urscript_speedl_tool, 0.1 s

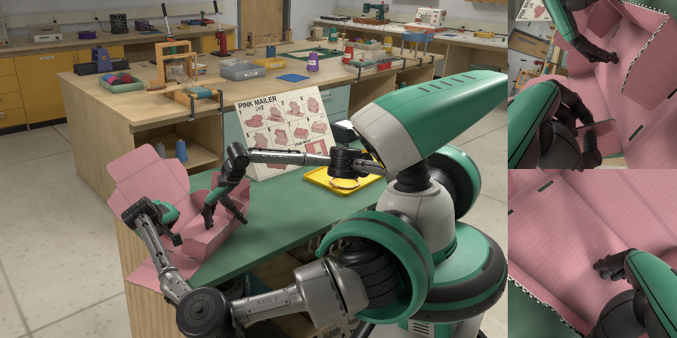R -81 700 1106, 30 95 -8, -90 31 30, 96, tips 15 -14 122, 21 107 124, 4 103 125, -12 108 121, -29 106 101. L -247 678 1019, -28 88 38, -52 20 -83, 0, tips 15 -39 105, 19 -52 109, 6 -45 62, -10 -43 56, -22 -42 50. Base. Camera 734, 0 43 90, 100 0 0

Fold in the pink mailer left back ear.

speedl(in_tool([0.000, 0.000, 0.000, 0.00, 0.00, 0.00]), a=5) # right
rq_move(0) # right
set_thumb([0.000, 0.000, 0.000]) # right
set_index([0.000, 0.000, 0.000]) # right
set_middle([0.000, 0.000, 0.000]) # right
set_ring([0.000, 0.000, 0.000]) # right
set_little([0.000, 0.000, 0.000]) # right
speedl(in_tool([0.040, 0.000, -0.007, -0.28, -0.19, -0.51]), a=5) # left
rq_move(253) # left
set_thumb([0.000, 0.000, 0.000]) # left
set_index([0.000, 0.000, 0.000]) # left
set_middle([0.000, 0.000, 0.000]) # left
set_ring([0.000, 0.000, 0.000]) # left
set_little([0.000, 0.000, 0.000]) # left
set_base([0.000, 0.000, 0.00])
